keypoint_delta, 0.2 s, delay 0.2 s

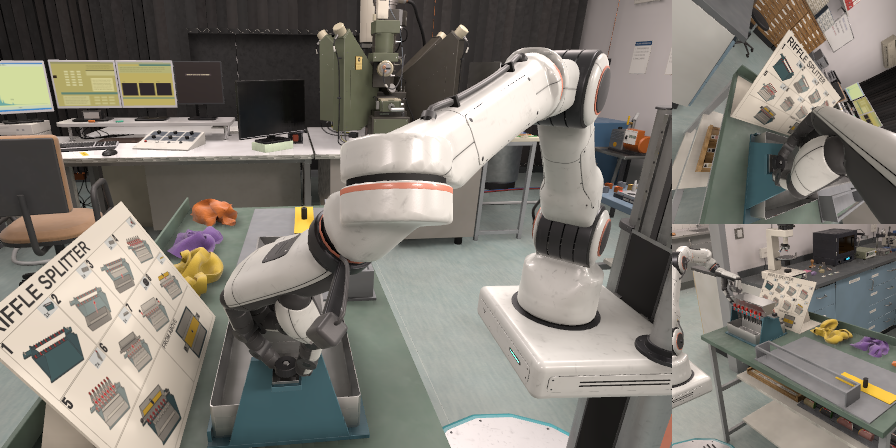R -58 338 437, 9 96 27, -91 -3 41, 8, tips 18 46 176, 23 87 177, 10 64 89, -14 61 79, -31 60 72. Base. Camera 509, 0 35 94, 100 -1 0

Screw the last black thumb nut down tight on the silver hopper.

R499500500497500501505500497t500500500i500501500m500500500r500500500l501500500 B500500500
